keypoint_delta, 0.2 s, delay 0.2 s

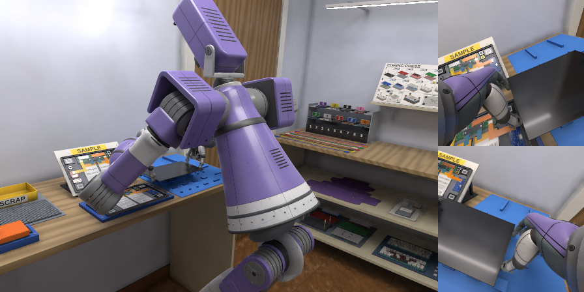R -93 462 1400, -22 95 -23, -73 0 68, 44, tips 12 7 124, 14 88 125, 6 44 72, -10 41 63. L -266 459 1214, 18 96 20, 73 0 -68, 47, tips 15 -4 124, 15 -89 125, 6 -43 74, -10 -40 66. Base. Camera 1316, 1 25 97, 100 -5 0

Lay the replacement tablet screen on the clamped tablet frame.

R455502417503499497496499502t503499500i502499500m500500500r500500499 L457502416500499508507499503t502498501i501497501m500500500r500500500 B500500500
